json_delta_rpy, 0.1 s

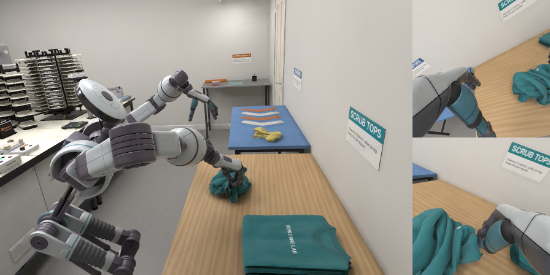R 735 -124 121, 11 20 -97, 98 -15 8, 0, tips 20 51 153, 31 64 155, 6 58 153. L 633 253 337, 0 0 -100, -100 0 0, 119, tips 21 14 152, 30 -130 154, 6 -130 154. Base. Camera 553 -1234 763, 6 94 -35, 99 -9 -7

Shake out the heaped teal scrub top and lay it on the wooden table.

{"right": {"position": {"x": -0.6, "y": 2.9, "z": 8.9}, "rotation": {"roll": -0.5, "pitch": -1.0, "yaw": 0.0}}}
